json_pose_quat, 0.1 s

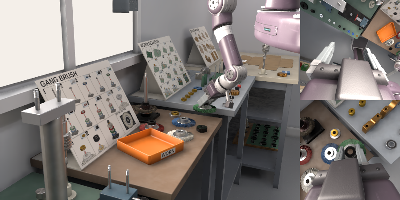R 259 -428 84, 45 -55 -70, -77 -64 0, 37. L 466 318 489, 0 0 -100, 0 -100 0, 94. Base. Camera 357 935 497, 10 -95 -29, -99 -11 1
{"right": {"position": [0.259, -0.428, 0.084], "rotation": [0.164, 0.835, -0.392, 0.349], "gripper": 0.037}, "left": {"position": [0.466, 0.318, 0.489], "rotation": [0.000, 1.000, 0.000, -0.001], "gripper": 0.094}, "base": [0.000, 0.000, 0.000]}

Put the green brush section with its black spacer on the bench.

{"right": {"position": [0.252, -0.427, 0.068], "rotation": [0.166, 0.832, -0.399, 0.348], "gripper": 0.027}}
